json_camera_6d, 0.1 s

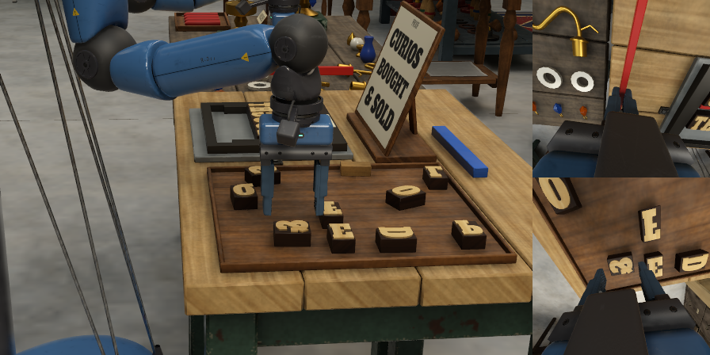R 37 36 1218, -2 93 36, 100 0 4, 60. L 34 -240 1929, -2 93 36, 5 36 -93, 9. Base. Camera 536, 2 -93 -36
{"right": {"position": [0.037, 0.036, 1.218], "rotation": [-0.040, -0.364, 0.931, 0.999, 0.004, 0.044], "gripper": 0.060}, "left": {"position": [0.034, -0.240, 1.929], "rotation": [0.999, -0.004, 0.054, 0.052, 0.365, -0.930], "gripper": 0.009}, "base": [0.000, 0.000, 0.000]}

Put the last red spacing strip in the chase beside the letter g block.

{"right": {"position": [0.037, 0.036, 1.218], "rotation": [-0.040, -0.364, 0.930, 0.999, 0.004, 0.044], "gripper": 0.060}, "left": {"position": [0.023, -0.241, 1.897], "rotation": [0.991, 0.063, -0.115, -0.130, 0.359, -0.924], "gripper": 0.000}, "base": [0.000, 0.000, 0.000]}
